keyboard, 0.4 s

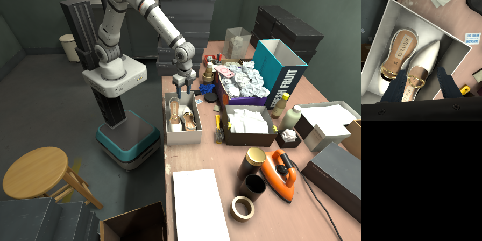R 26 594 750, 1 100 -1, 77 0 63, 50. Camera 742, 1 73 69, 100 -2 0

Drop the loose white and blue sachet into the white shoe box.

> d36 w38 q25
